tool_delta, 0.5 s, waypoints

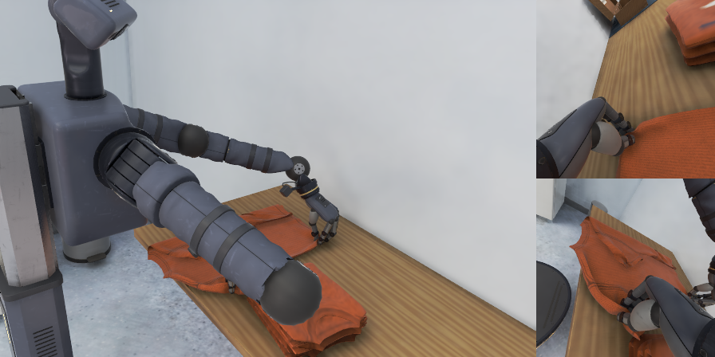R -48 752 954, 1 100 1, -14 -1 99, 0, tips 15 37 125, 21 51 126, 4 50 126, -13 47 122, -28 49 110. L 199 753 1188, 0 100 1, -86 -1 51, 0, tips 15 -35 125, 22 -49 125, 5 -50 126, -13 -47 121, -28 -49 110. Base. Camera 769, 2 43 90, 100 -6 0

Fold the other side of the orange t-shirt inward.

R504507490500500497501t505538482i498480491m501492495r500500500l500501499 L498506497500500501500t504465483i497520490m500511494r500500500l500500500 B500500500
